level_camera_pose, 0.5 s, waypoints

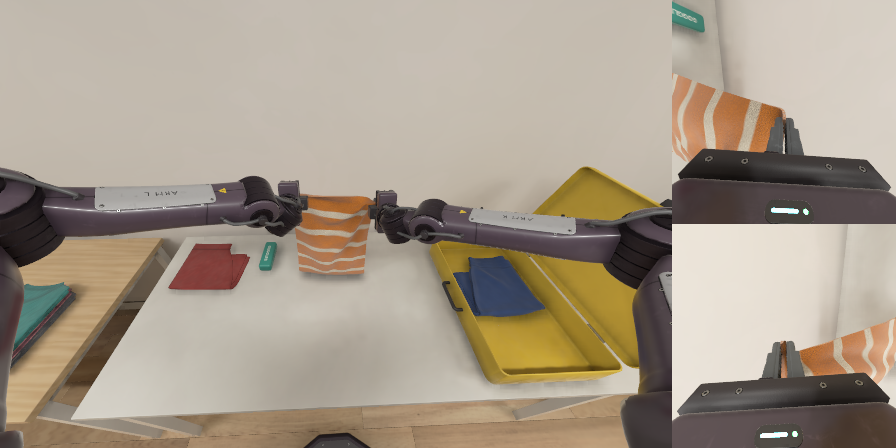R 130 425 566, -5 38 92, 2 92 -38, 7. L -122 386 552, -4 38 92, -2 -93 38, 3. Base. Head -3 42. Camera 877, 0 67 74, 100 0 0
R533606391495538592502592462007 L470597388496538592498407538003 B500500500 E500500

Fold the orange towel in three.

R533617379496548588502588453007 L470607376496548588498412548000
